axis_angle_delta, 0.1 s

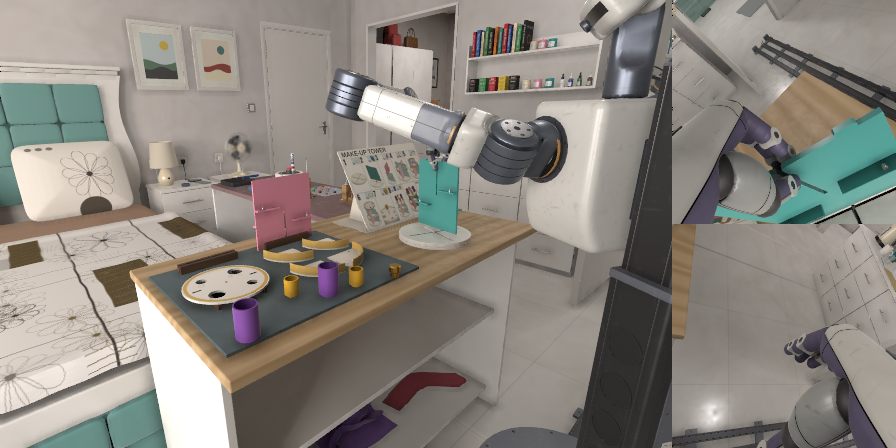R 371 -390 301, 0 0 -100, 100 0 0, 96, tips 15 -12 123, 21 106 124, 4 106 125, -13 107 122, -28 104 102. L 501 148 227, -7 -5 -100, -21 98 -4, 0, tips 15 -38 124, 23 -52 125, 7 -53 125, -10 -43 56, -22 -42 50. Base. Camera -580 678 403, 94 -18 -29, -19 -98 -3

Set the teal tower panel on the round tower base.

right position: 0.0 0.0 0.0
left position: -0.2 -0.1 -0.4; rotation: -0.09 -0.44 0.89 1.1; thumb: 0.3 -1.5 -0.6; index: -0.2 0.9 -0.4; middle: -0.1 0.5 -0.2; ring: 0.0 0.0 0.0; little: 0.0 0.0 0.0
